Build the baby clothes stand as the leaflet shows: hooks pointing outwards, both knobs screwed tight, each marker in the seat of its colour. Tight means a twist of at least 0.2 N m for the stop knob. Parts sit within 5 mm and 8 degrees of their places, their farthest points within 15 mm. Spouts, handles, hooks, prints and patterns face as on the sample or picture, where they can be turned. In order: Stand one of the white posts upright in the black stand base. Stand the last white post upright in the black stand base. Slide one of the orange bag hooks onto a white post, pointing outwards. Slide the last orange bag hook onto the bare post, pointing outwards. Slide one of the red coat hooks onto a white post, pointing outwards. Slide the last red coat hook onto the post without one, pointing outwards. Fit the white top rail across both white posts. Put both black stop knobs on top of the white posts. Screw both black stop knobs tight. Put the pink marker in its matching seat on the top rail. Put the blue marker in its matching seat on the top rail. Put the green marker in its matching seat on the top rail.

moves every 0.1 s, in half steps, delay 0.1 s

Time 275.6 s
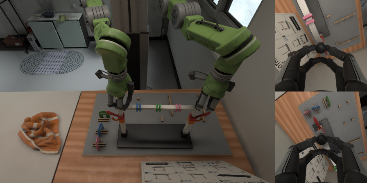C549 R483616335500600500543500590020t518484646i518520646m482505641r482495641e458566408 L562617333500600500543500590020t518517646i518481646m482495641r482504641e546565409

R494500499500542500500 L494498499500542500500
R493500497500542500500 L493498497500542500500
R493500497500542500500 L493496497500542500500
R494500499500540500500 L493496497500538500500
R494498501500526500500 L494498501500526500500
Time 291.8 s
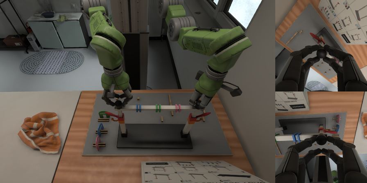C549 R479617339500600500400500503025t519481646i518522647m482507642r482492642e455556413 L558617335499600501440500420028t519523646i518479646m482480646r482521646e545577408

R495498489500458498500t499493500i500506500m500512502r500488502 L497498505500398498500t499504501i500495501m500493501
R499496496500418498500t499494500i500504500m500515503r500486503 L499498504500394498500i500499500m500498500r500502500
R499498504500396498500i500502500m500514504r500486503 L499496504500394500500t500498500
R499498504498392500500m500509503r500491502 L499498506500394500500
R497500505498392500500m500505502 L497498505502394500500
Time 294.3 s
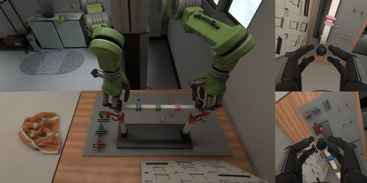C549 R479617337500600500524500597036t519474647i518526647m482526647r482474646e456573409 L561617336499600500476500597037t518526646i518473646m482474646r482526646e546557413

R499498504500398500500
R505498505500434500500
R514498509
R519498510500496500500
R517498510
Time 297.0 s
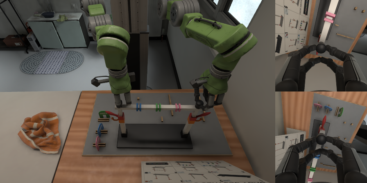C549 R483616338500600499479501598020t519483646i518519646m482505641r482495641e458575409 L562616337500600500479500598020t519517646i518481646m482495641r482504641e546563412

R498498499500534500500 L500498498500532500500
R498498499500532500500 L498498499500532500500
R498498500500520500500 L498498500500522500500
hold
hold
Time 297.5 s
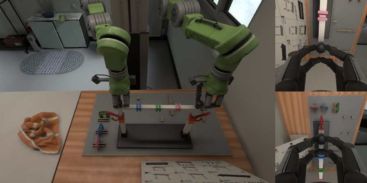C549 R483616337500600499499501600020t518483646i518519646m482505641r482495641e459573408 L562616336500600500499500600020t519517646i518481646m482495641r482504641e546564411

R499498502500518500500 L496498501500514500500
R498498500500534500500 L496498499500528500500
R498498499500542500500 L496498499498536500500
R497498497500542498500 L496498499498534500500
R496498499500542498500 L496498501500524500500
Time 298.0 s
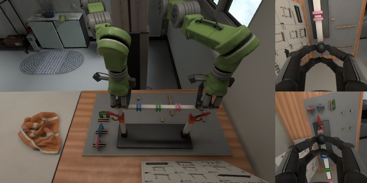C549 R483616336500600500525500597020t518483646i518519646m482505641r482495641e458572408 L562616335500600500519500598020t520517646i518481646m482495641r482504641e546564411

R496498499500540500500
R496498501500526500500 L497498503
hold
Li501546470
Li501546470
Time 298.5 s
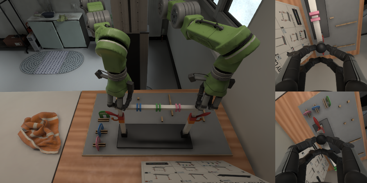C549 R483616335500600500542500591020t518483646i518519646m482505641r482495641e458570407 L562616335500600500523500597020t520517646i518481646m482495641r482504641e546564410

R499498504500504500500 L497498503500504500500i501546470
R499498502500514500500 L496498501500516500500i502546470
R496498501500526500500 L496498499500528500500i502546470
R496498501500534500500 L495498497498534500500i502546470
R496498501500534500500 L494498499498534500500i502546470
R496498501500522500500 L494498501500524500500i502546470
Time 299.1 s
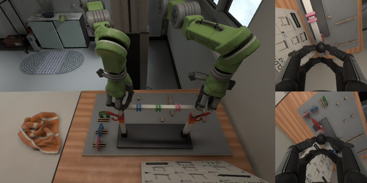C549 R482616334500600500558500582020t518483646i518519646m482505641r482495641e458569407 L562616334500600500539500592020t520517646i518481646m482495641r482504641e547565409

Re501508496 Li502546470e500510492
Lt497467481i502546470
Li503546470
Li503546470
R499498504500504500500 L497498503500506500500i503546470
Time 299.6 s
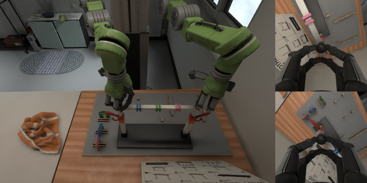C549 R482616334499600500563501578020t518483646i518519646m482505641r482495641e458570406 L562616333500600500545500589020t520517646i518481646m482495641r482504641e546566409

R497498505500516500500 L496498501500518500500i503546470
R497498503500528500500 L496498501500530500500i503546470
R494498501500536498500 L494498499498536500500i503546470
R494498499500534498500 L494498499498534500500i503545470
R496498501500524500500 L494498501500524500500i504545470
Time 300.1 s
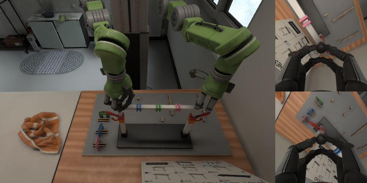C549 R482616333500600500576500565020t517483646i518519646m482505641r482495641e458569406 L561616333500600500560500580020t520517646i518482646m482495641r482504641e546567408

Li504545470
Li504545470
Ri499455471 Li504545470
Rt501531484i499457474m500472482r500528482 Lt498469483i504543474m500528481r500472481
R499502504t501528486i498461478m500476485r500525485 L499502502t498474487i505536480m500522487r500478487
R499506504t501521491i499470486m500482490r500518490 L499506502t498481492i503527488m500515492r500485492
R499508504t501507498i499489497m500493497r500507497 L497508505t499493498i501510497m500506498r500494498
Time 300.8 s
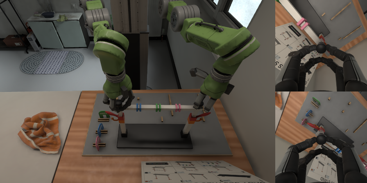C549 R481616333499600500580501560020t517483646i518519646m482505641r482495641e458568406 L561617333500600500565500576020t520518646i518482646m482495642r482505642e546567408

Rt500499500i500500501m500500499r500500499 Lt499500500i500500501m500500499r500500499
Ri500501500m500501499r500499499 Lt500501500i500499500m500500499r500501500
Rt500499499i500502499m500501499r500499499 Lt500501499i500499499m500499499r500501499
Rt500499500i500502500m500501500r500499500 L500506500t500502500i500498500m500499500r500501500
Rt501495500i500506500m500508501r500492501 Lt499505500i500494500m500492501r500507501
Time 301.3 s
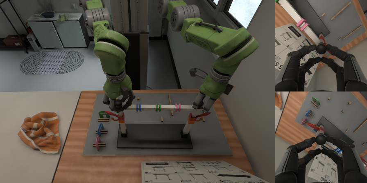C549 R482617333499600500580500560026t517479646i518521646m482507641r482493641e458568406 L561617333499600500566500575025t520520646i518480646m482492642r482507642e546567408

Rt501493501i500507501m500514504r500486504 Lt499508501i500492501m500486503r500514503
Rt501493501i500505501m500515504r500486504 Lt498508500i500495500m500486503r500515503
Rt501498500i500501500m500511503r500489503 Lt499503500i500499500m500489503r500512503
R497494507i500499500m500507502r500493502 L497494507t499499500r500507502
R497480505t500502500i500499500 L497480505m500496501r500504501
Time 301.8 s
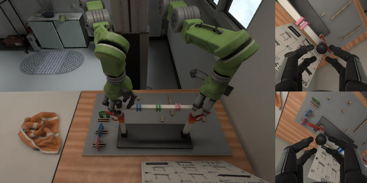C549 R482618333499600500580500560038t518473646i518527646m482523646r482477646e458569406 L561618333500600500566500575039t519529646i518473646m482477645r482523646e546568408

R497466505 L497464503t500498500
R497452505 L499450502
R497450505 L497450505
R497464505 L499462504
R497484505
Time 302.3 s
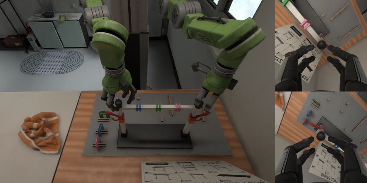C549 R482608333500600500580501560036t518474647i518526647m482526647r482474647e458563405 L561608333500600500566500575036t518526646i518474646m482474646r482526646e546561407

Re499508496
hold
hold
R490498527t500503500i500497500m500497500r500503500 L501492522491500496500t500502500i500498500m500498500r500502500
R480498554t500505500i500495500m500495500r500505500 L505486546482498494500
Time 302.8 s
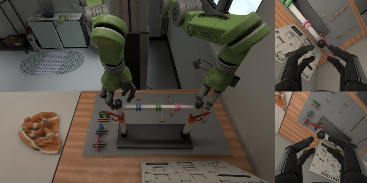C549 R482608333499600500580500560036t518474647i518526647m482525647r482475647e458565406 L561608333500600500566500575036t518526646i518474646m482474646r482526646e546563409

R468506582t500505500i500495500r500505500e477546559 L508480570475498491500
R458514592t500504500i500495500m500495500r500505500 L511474582471498490500e490576591
R447538589500500500500t500504499i500494498m500494498r500507498 L512474587469498489500
R439564572t500513495i500482493m500482493r500519493 L512482587469496491500
R437582539t500503499i500496499m500496499r500504499 L515478583469496491500
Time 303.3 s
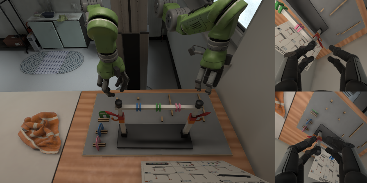C549 R472613352500600499580501560020t518482646i518518645m482517645r482483646e450580423 L564602350508597475566514574040t518528646i518472646m482473646r482528646e543581434

R440594514500502500500t500497501i500504502m500505502r500495502 L514480579469496491500
R443594501491512496500t500493503m500509504 L513482571471498490500
R449586500480522494500 L511484563475498491500
R451582501473528492500i500502501 L508484553482498492500
R451580501471528492500 L507486546486498495500
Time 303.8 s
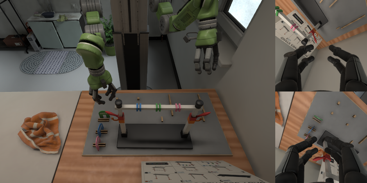C549 R458636354502600491586503551021t518481646i518518646m482518646r482482646e442600434 L568598367516586452565527571040t518528646i518472646m482473646r482528646e540594455

R451582499471528492500 L504490534489498496500e494524526
R453582493471528492500e476512573 L504494524491498498500
R460578477471528490500 L503498512e498510511
R465560457470528493500e487500532 Le500502500
R480550439471528492500
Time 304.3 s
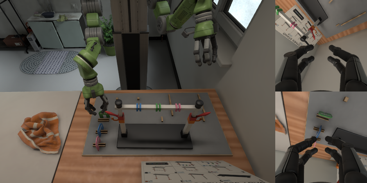C549 R447656350505594466596505527022t518481647i518519647m482518647r482482646e436609448 L569596373519582446565531569040t518528646i518472646m482473646r482528646e539598460

R493520417471528492500
R503514417473526492500
R507510426473524492500
R507518449480518494500
R505526470486512495500
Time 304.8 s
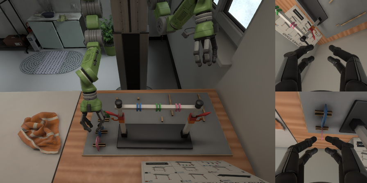C549 R445662330501584446600502504022t518481647i518519647m482518647r482482646e437608441 L569596373519582446565531569040t518528646i518472646m482473646r482528646e539597460

R503528487493508497500
R501524498
R502512500
hold
hold
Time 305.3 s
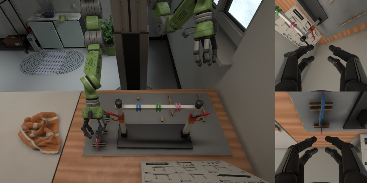C549 R446668327499582443600501500022t518481647i518519647m482518647r482482646e438608440 L569596373519582446565531569040t518528646i518472646m482473646r482528646e539597460

hold
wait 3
R500500500 L500500502
hold
L500500502
R500498502
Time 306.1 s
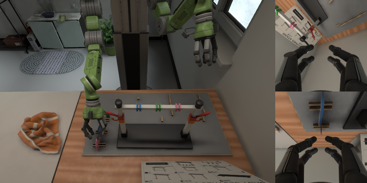C549 R446668327499582443600501500022t518481647i518519647m482518647r482482646e438608439 L569596373519582446565531569040t518528646i518472646m482473646r482528646e539597460

hold
R500500502
R500516500498498499500
R502532500
R500538500
R500532500t500503500i500497500m500497500r500502500
R500526502t500502499i500496499m500497499r500503499
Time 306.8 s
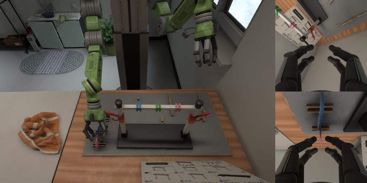C549 R447674327500582442600500501021t518481647i518519647m482518647r482482646e438608438 L569596373519582446565531569040t518528646i518472646m482473646r482528646e539597460

R500518502t500508497i500489496m500489496r500511496
R501510504t500501500i500499500m500499500r500501500
R499504504t500505499i500493498m500493498r500506498
Rt500498502i500503502m500503502r500497502
Rt500501500i500498500m500498500r500502500
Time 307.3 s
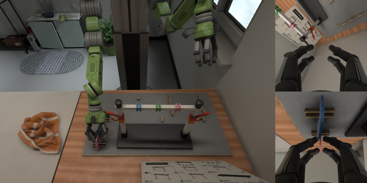C549 R447678327500582442600500501008t518487645i518511645m482511645r482489645e438608438 L569596373519582446565531569040t518528646i518472646m482473646r482528646e539597460

Rt500506498i500491497m500491497r500509497
Rt500503501i500497501m500498501r500502501
Rt500502501i500499502m500499502r500501502
Rt500499500i500499500m500499500r500501500
Rt500506496i500489494m500489494r500511495
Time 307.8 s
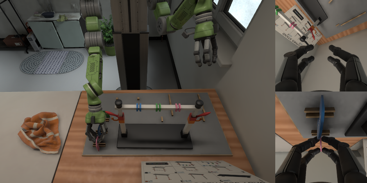C549 R447678327500582442600500501003t518490646i518508646m482509646r482491646e438608438 L569596373519582446565531569040t518528646i518472646m482473646r482528646e539597460

Rt500513493i500481489m500481489r500519489
Ri500482489m500481489r500519489
R499496502i500483491m500482490
R499490502m500482491r500518491
R499482502
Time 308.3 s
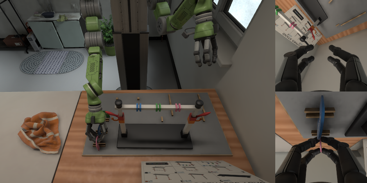C549 R447677327500582442600500501000t518491644i518506644m482507644r482493644e438609438 L569596373519582446565531569040t518528646i518472646m482473646r482528646e539597460

R500474502
R500468502
R500466500
R499470502
R499476502
